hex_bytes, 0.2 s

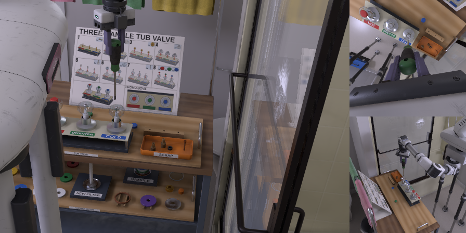R -145 508 1205, 0 100 -1, 80 1 59, 31. Base. Camera 1700, 3 52 85, 100 -7 0

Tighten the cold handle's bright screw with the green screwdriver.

7DE8258028027FF6A7CE6800800800
